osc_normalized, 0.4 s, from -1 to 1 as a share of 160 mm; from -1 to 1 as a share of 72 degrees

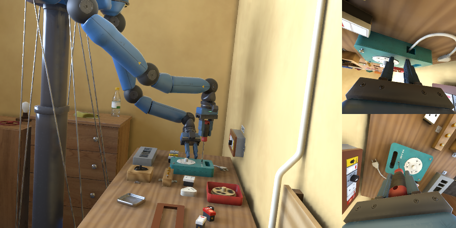R 579 121 188, 0 1 -100, -83 -55 0, 33. L 528 177 60, 20 -68 -70, 96 28 0, 29. Base. Camera 576 -1520 489, -10 99 -14, 99 11 9

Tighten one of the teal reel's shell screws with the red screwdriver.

[0.000, 0.005, -0.026, 0.002, 0.000, 0.019, 1.00, 0.000, 0.000, 0.000, 0.000, 0.000, 0.000, 0.38, 0.000, 0.000, 0.000]
